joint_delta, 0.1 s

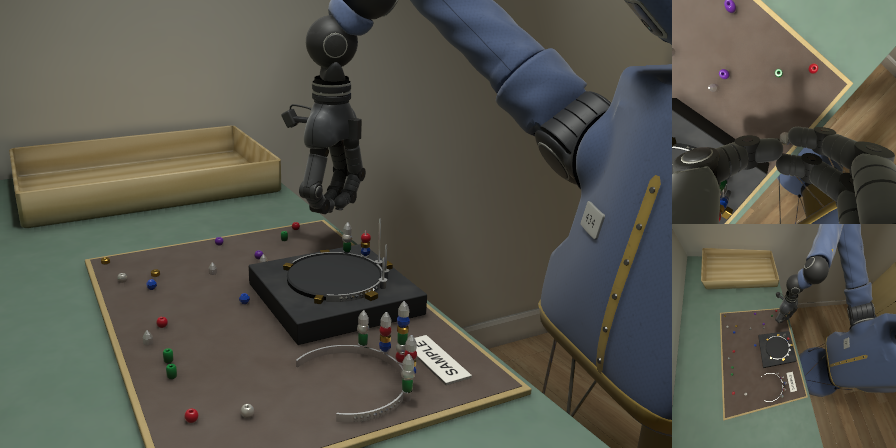R joints 143 41 -117 132 -72 35 -51, 539 -192 860, 0 0 -100, -68 -74 0, 0, tips 0 -13 158, 15 14 161, -15 3 156. Torso joints 336. Base. Camera 767 856 1262, -20 -91 -37, -98 22 0

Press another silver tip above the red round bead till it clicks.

R504457535491519532551500t500508495i500488494m500500500 B500500500
